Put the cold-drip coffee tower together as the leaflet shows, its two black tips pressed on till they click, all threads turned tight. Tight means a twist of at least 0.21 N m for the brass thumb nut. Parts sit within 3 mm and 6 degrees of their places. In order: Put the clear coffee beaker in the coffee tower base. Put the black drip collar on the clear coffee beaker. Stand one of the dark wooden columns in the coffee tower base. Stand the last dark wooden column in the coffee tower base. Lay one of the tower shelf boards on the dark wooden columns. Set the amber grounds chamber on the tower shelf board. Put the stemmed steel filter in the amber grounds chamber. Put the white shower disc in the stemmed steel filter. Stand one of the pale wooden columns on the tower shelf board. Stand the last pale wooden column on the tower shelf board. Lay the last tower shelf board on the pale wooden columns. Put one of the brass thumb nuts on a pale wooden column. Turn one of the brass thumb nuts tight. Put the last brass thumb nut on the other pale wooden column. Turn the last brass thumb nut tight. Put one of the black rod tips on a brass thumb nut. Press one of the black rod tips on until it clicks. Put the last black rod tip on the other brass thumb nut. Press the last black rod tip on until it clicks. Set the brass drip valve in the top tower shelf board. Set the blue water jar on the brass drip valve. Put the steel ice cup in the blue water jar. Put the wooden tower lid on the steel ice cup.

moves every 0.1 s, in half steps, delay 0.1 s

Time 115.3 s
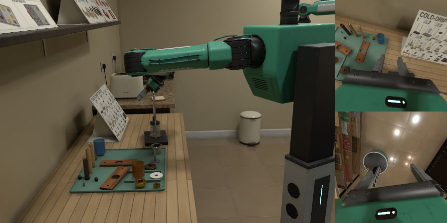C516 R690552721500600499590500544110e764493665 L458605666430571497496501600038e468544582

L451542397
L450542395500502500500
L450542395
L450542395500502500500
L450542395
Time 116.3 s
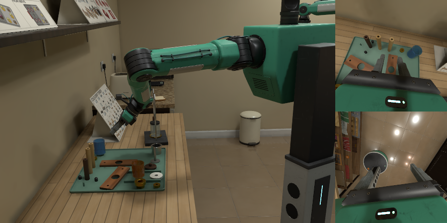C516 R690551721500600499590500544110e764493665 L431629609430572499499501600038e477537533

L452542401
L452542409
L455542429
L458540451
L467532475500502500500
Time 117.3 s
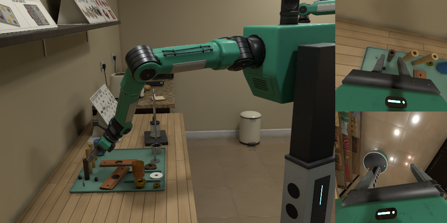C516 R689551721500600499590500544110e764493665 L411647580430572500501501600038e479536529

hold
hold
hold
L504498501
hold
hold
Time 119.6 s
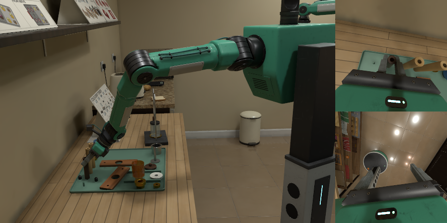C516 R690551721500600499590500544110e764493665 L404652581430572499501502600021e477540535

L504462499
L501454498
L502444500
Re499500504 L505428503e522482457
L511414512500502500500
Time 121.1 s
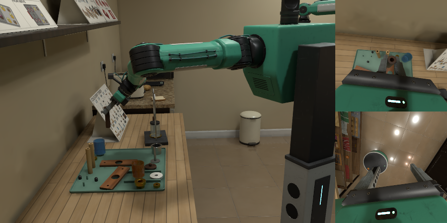C516 R690551721500600499590500544110e764493665 L428603615431572506511502599021e482533525

L569452590502508500500
L569452590500508502500
L569452590500506500500
L566452588500506500500e469510589
L567450590500506500500e473504596
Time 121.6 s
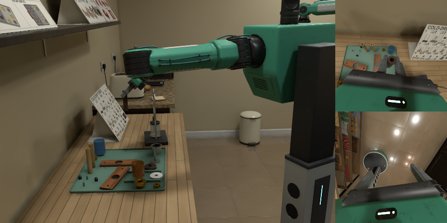C516 R690551721500600499590500544110e764493665 L446590640431572511517501599021e473538543

L569450590500506500500e477500603
L570452589500506500500e484504607
L568452586500506502500e489500608
Re498498500 L565460582502504500500
L559464578502504500500e504496604
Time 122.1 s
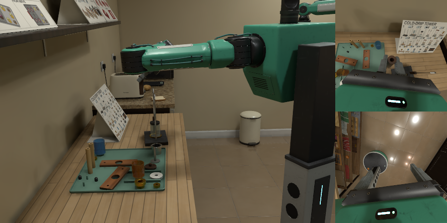C516 R690551721500600499590500544110e764493665 L464577666432572515523501597021e468538571

L552478567500504500500
L542498551
L527514534
L515528519502502500500
L506532507
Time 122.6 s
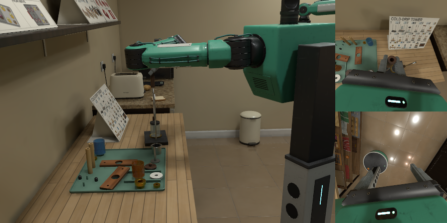C516 R690552722500600499590500544110e764493665 L477574683432571516525502597021e469538592

L502528500
L501516498
hold
L500500498
hold
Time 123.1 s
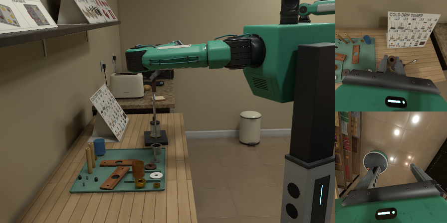C516 R690552721500600499590500544110e764493665 L478580684432572517526501597021e469541593

hold
L501498496
hold
L501502496
L503504495
L503506497
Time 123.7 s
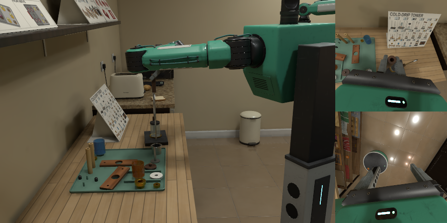C516 R690552721500600499590500544110e764493665 L478581684432572517526501597021e469541593

L503506497
L501508498
L501508498
L500508498
L500506498
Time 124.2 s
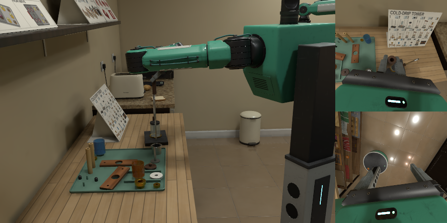C516 R690552721500600499590500544110e764493665 L478583684432571517526501597021e469542593

L501508498
L501508496
L501508498e501500504
L501506498e501496506
hold
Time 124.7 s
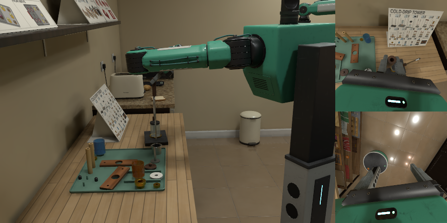C516 R690552721500600499590500544110e764493665 L478585684432571517526501597021e469543593

hold
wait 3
L500498494
hold
hold
hold
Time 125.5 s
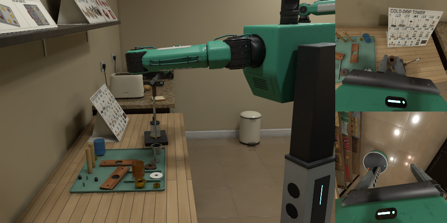C516 R690552721500600499590500544110e764493665 L478586683432571518526501597021e469543593

L501504496
L501516496
L501532498
L501544498
L501556498
L501568496
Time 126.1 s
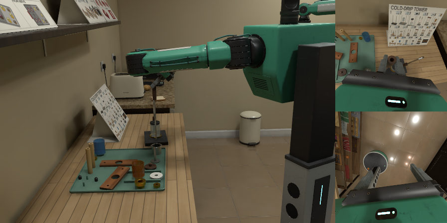C516 R690552721500600499590500544110e764493665 L478592683432571518526501597021e470545593

L501574496
L501576496
L501576496
L503576495
L503576495
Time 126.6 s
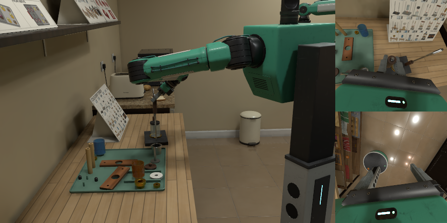C516 R690552721500600499590500544110e764493665 L478612683432571518526501597021e471554594

L501578496
L501576498
L501576498
L501574498
L500568498
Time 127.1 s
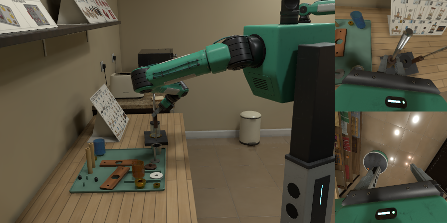C516 R690552721500600499590500544110e764493665 L478634683432571517526501597021e474564596

L500560498
L501548498
L501534498
L500522500
L500512500
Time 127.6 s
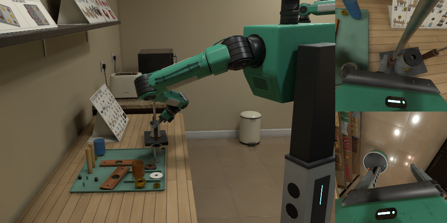C516 R690552721500600499590500544110e764493665 L478649683432572517526501597021e477572597

hold
hold
L500500498500500500514
hold
hold
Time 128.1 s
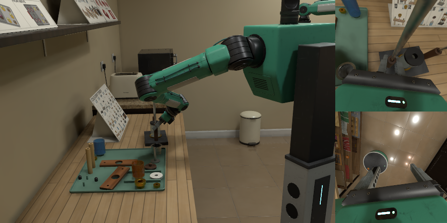C516 R690552721500600499590500544110e764493665 L478651683432572517526501597027e478573598

hold
L503496495
L514490492
L528482489
L543472483
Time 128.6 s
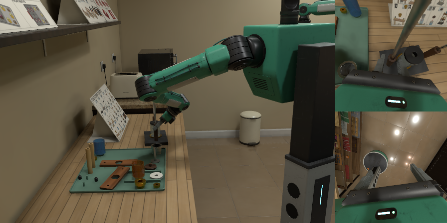C516 R690552721500600499590500544110e764493665 L480650683432572517526501597035e478573598

L552466476500498498500
L541470467499498494500e494490493
L522478457498498492486e488484478
L497488447497496488500e483480459
L472496439496494485500e481474441
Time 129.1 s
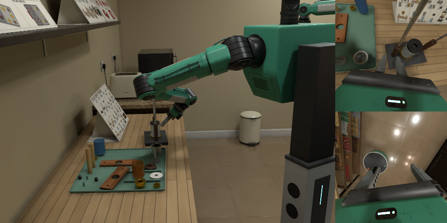C516 R690552721500600499590500544110e764493665 L490642674436575516524501597021e476571595

L447508429495492479500e478464421
L429518423495490472500
L416522421493490467500
L411524420494488462500
L407526421494486460500
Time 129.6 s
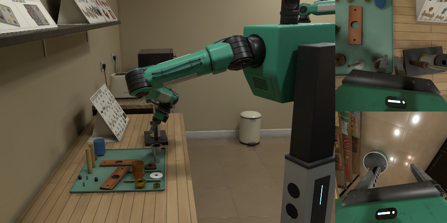C516 R690551721500600499590500544110e764493665 L472646655455589507516501599021e471561572

L410526422494488460500
L410524424496488462500
L412522424497488466500e501474465
L419526428498490469500
L428528438500492475500
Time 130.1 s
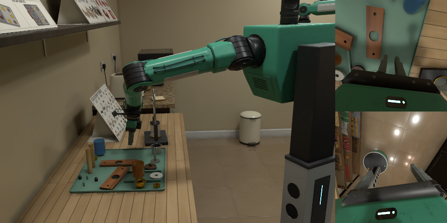C516 R690551721500600499590500544110e764493665 L448654633489599500504501600021e471552556

L446534452500494484500
L465538468499496490500
L483536484499500494500
L497530495500500498500
L502516500
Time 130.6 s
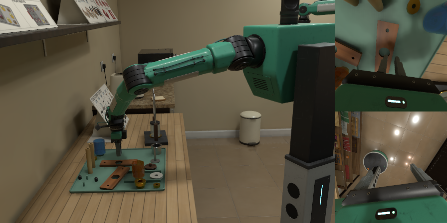C516 R690551721500600499590500544110e764493665 L437664624501600499501501600021e472555556

L504504499
hold
hold
L500508498
L500518498
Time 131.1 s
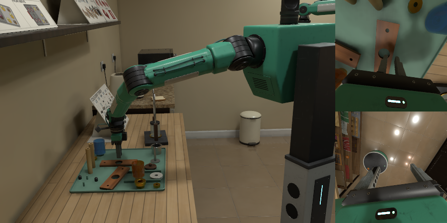C516 R690551721500600499590500544110e764493665 L437665624501600499500501600021e472556557

L501522498
L501522498500502502500
L502520500
L502514500
hold
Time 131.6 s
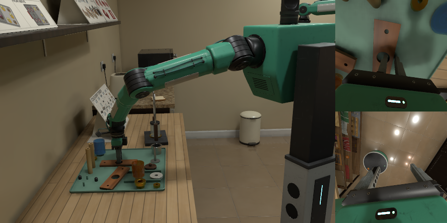C516 R690551721500600499590500544110e764493665 L437672624501600499501501600021e472559560

L501500498500498500479
hold
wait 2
L502496500
L502494500
L502488500
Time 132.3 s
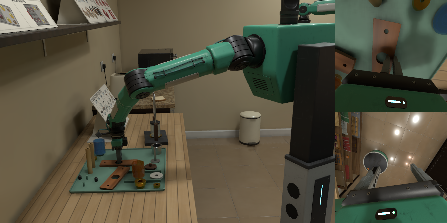C516 R690551721500600499590500544110e764493665 L437672624501600499500501600009e472560560

L501482498
L501474498500502500500
L505460503500504500500
L509446512500508500500
L520432528500514500500
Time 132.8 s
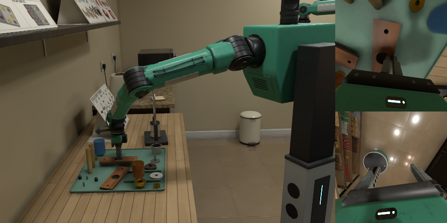C516 R690551721500600499590500544110e764493665 L437667624501600499502501600009e472557557

L531422541500520500500
L539412554498528500500e494472508
L545404561498534500500e493476514
L548400566500538500500
L548402566500540498500
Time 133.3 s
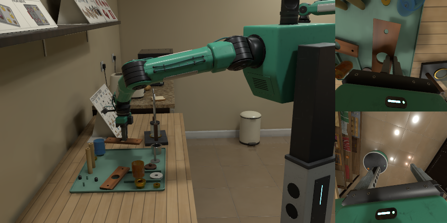C516 R690551721500600499590500544110e764493665 L445645637500600499524501597009e471550557

L546402565500542498500
L546400565500546500500
L548402566500548500500
L552406565500548500500
L557410570500548500500e495488561
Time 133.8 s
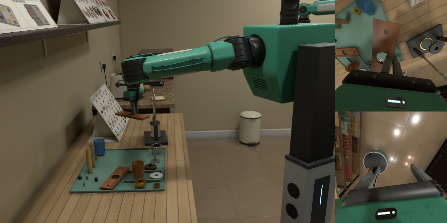C516 R690551721500600499590500544110e764493665 L457618655500600499561501579009e469547565

L564418572500548500500e497486567
L573428574500546498500e500490581
L579440575500544498500e504492586
L588454577500542500500
L594468575500540500500
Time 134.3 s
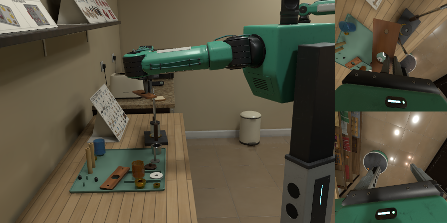C516 R690552721500600499590500544110e764493665 L475597676501600499590500544009e468544584

L595478573502536500500
L590486568502530500500
L577496559500522500500
L560502549500516500500
L538512534502510500500
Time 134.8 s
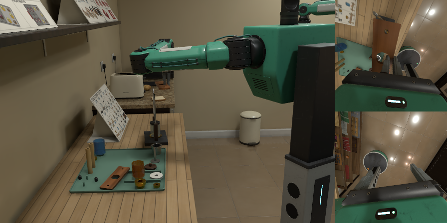C516 R690552721500600499590500544110e764493665 L499593696500600498599500515009e473545607

L516520523502506500500e511502526
L497522511e508506516
L488520501e503508505
L491514496500500500500
hold
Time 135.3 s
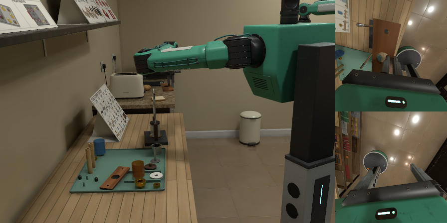C516 R690552721500600499590500544110e764493665 L503598702500600499600500509009e476547614

L500496498
hold
L497498497
L483496496
L464496495
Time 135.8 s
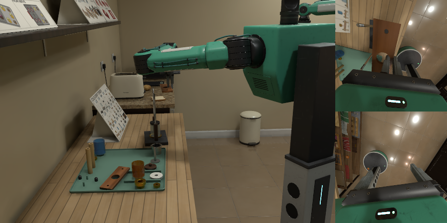C516 R690552721500600499590500544110e764493665 L502598702500600499600500509009e476547613

L449496493
L440496493
L445496494
L453498494
L470504495
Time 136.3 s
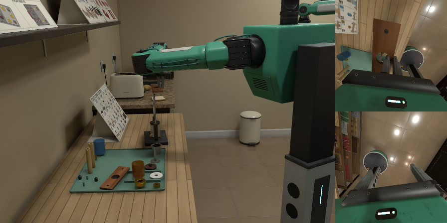C516 R690552721500600499590500544110e764493665 L488598701501600499600500509009e474546610

L485508498
L495506497
hold
hold
hold
L500500498
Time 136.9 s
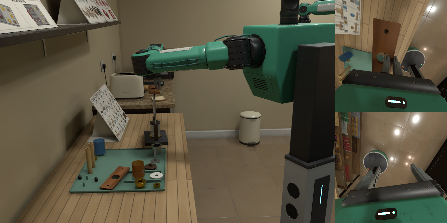C516 R690552721500600499590500544110e764493665 L485599701500600499600500509009e474547609

L500504498
L501506498
L501508498
L501508496
L499508496
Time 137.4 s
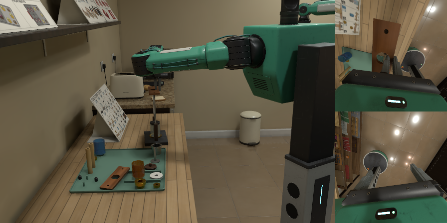C516 R690552721500600499590500544110e764493665 L485601701500600499600500509009e474548609

L500506498
L501506498
L501506498
hold
hold
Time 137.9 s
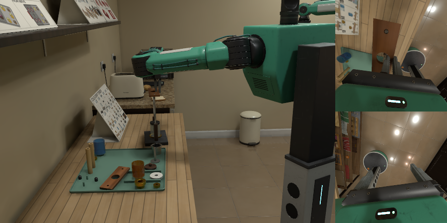C516 R690552721500600499590500544110e764493665 L485604701500600499600500509009e474549609

hold
L500504498
L500516498
L501532496
L501544496
L500556498
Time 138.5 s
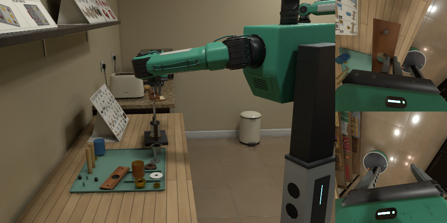C516 R690552721500600499590500544110e764493665 L485609701500600499600500509009e474550609

L500566498
L499574496
L501576496
L500572498
L500566498
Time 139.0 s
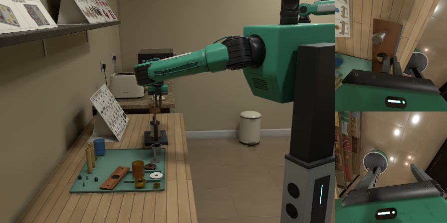C516 R690552721500600499590500544110e764493665 L485629700500600499600500509009e476559609

L500558498
L501548496
L501536498
L501524498
L500512498
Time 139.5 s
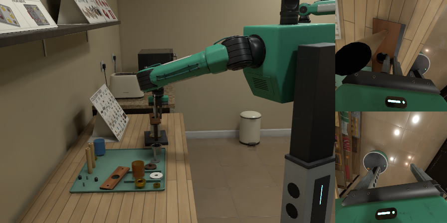C516 R690552721500600499590500544110e764493665 L485643700500600499600500509009e479566610

hold
hold
L499498496500500500512
hold
hold
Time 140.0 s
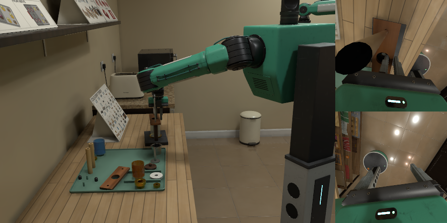C516 R690552721500600499590500544110e764493665 L485644700500600499600500509021e479566610

L501498498
hold
L501490498
L500482498
L500476498
L501474498
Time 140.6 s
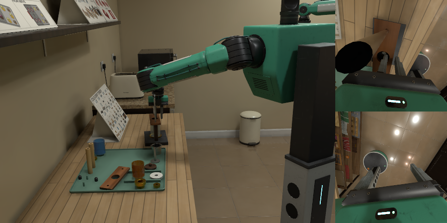C516 R690552721500600499590500544110e764493665 L485641700500600499600500509021e479566610

L501476498
L501480498
L508478498
L518472499
L537462501
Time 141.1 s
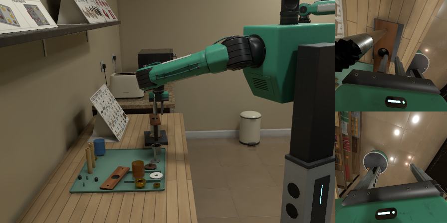C516 R690552721500600499590500544110e764493665 L486635700500600499600500509021e478564609

L556456500e501486512
L564454500e502482514
L561458495
L547464482
L532472463
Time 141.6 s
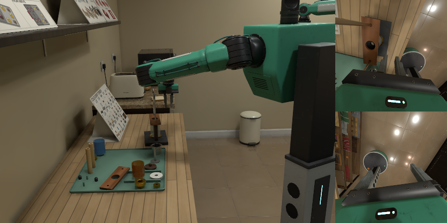C516 R690552721500600499590500544110e764493665 L501624700500600499600500509021e478560611

L514480441
L498488420500498500540
L481496402500490500540
L468504391500480498540
L460508386500472498521
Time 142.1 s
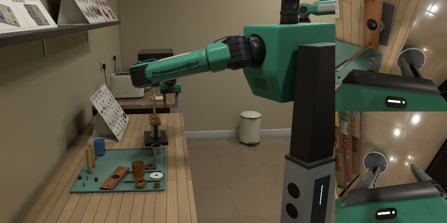C516 R690552721500600499590500544110e764493665 L501621681500600499599501514060e472558596

L458510385500464500500e485476384
L456512383500460500500e491466387
L456512383500456498500
L456510383500452498500
L458512385498450500500
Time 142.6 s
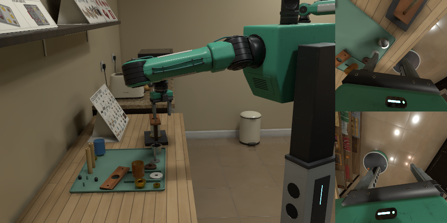C516 R690551721500600499590500544110e764493665 L490624649501600500587500549072e470550563

L458512385498448500500
L456512385500448500500
L456510385500448500500
L458510385500448500500
L458512385500450500500
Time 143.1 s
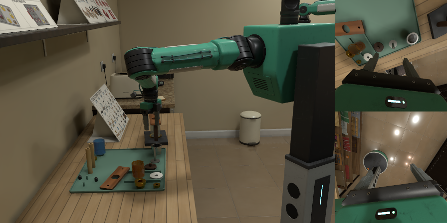C516 R690551721500600499590500544110e764493665 L478627617500600499553500585072e476537535

L458514387500454500500
L459520389498458500500e537456445
L460530395498462500500e532468457
L465540412500468500500
L476548432500474500500
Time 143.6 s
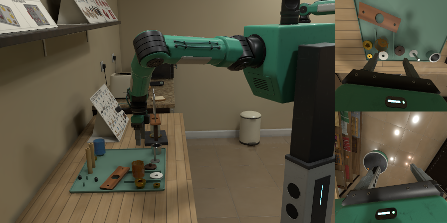C516 R690551721500600499590500544110e764493665 L467634588501600499514501599072e487523518

L484554455500482500500
L492554475500488500500
L499546490
L501532498
L501516498
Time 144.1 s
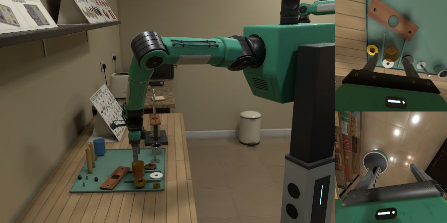C516 R690551721500600499590500544110e764493665 L464647579501600499501501600072e486524520

hold
hold
L502496500500498500500
hold
L502498500
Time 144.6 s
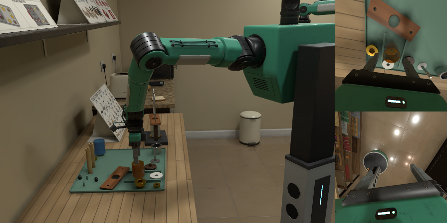C516 R690551721500600499590500544110e764493665 L464649579501600499501501600072e485525521

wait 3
L502500500
hold
L502498500
hold
hold
L502512500
L502528500
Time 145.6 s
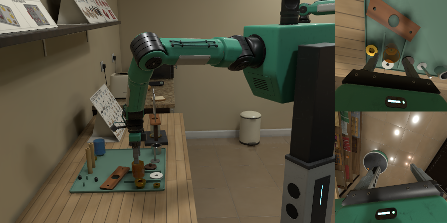C516 R690551721500600499590500544110e764493665 L464649579501600499501501600072e485525521

L502540500
L502544500
L502536500500500502500
L504522499
L503510497
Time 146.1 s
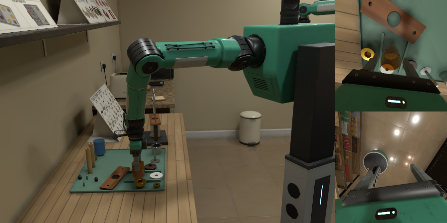C516 R690551721500600499590500544110e764493665 L464659580501600499501501600072e481530526

L502502500500500500478
hold
hold
hold
hold
L501494498500500500492
